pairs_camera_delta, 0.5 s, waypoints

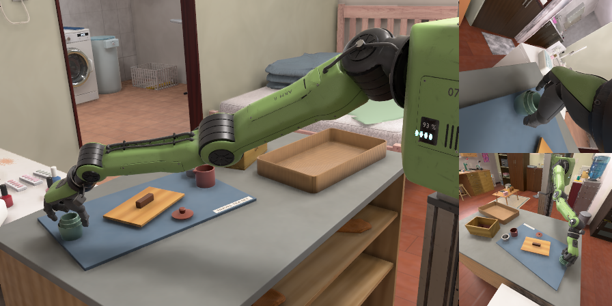R -393 163 1188, 3 75 66, -97 -13 20, 46, tips 15 5 125, 15 89 126, 6 44 74, -10 40 66. Base. Camera 608, -5 -94 -35

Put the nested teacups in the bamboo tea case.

position x=+1 y=+11 z=+3 rotation rx=-0.1 ry=-0.5 rz=-0.1 grip=-6 thumb thumb_x=+0 thumb_y=+4 thumb_z=+0 index index_x=+0 index_y=-4 index_z=+0 middle middle_x=+0 middle_y=+0 middle_z=+0 ring ring_x=+0 ring_y=+0 ring_z=+0 | base forward=+0 left=+0 turn_left=+0.0
